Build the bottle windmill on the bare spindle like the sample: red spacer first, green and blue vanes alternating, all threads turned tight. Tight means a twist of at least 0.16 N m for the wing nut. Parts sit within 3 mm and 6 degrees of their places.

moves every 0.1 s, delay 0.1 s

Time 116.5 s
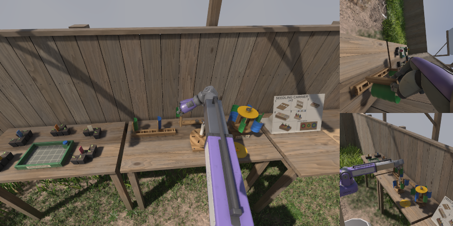C539 R522651432470582550414500448003t515539621i523558622m506557623r492528564l483531557e558610399

R555510496500494499500
R546515498500494499500
R531517499500496499500
R516517500500497499500
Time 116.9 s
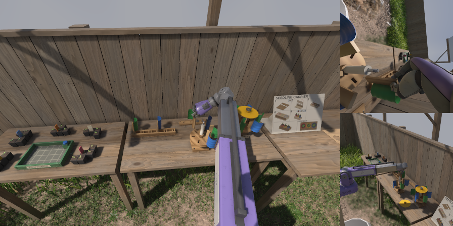C539 R542656431467582547419501441003t515539621i523558622m506557623r492528564l483531557e574615402

R505514500
R502510500t500512495m499490495
R501505499
hold
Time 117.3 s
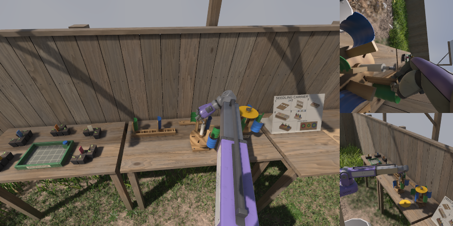C539 R545661431466582546420501440003t515539621i523558622m506557623r492528564l483531557e575618402

hold
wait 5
R500499499
R499499499
R499500499
